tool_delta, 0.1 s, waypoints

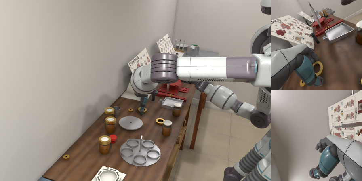R 347 561 1642, -46 -70 -55, -76 -1 64, 80, tips 21 8 153, 34 109 154, 9 108 154. L 103 842 1474, 0 100 0, -13 0 -99, 70, tips 21 -13 153, 34 -103 154, 9 -103 155. Base. Camera 862, 3 43 90, 100 -7 0

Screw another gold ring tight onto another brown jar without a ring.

R500501500501500500499t500500500i500501500m500500500 L500500501500500500499t500498500i500501500m500501500 B500500500
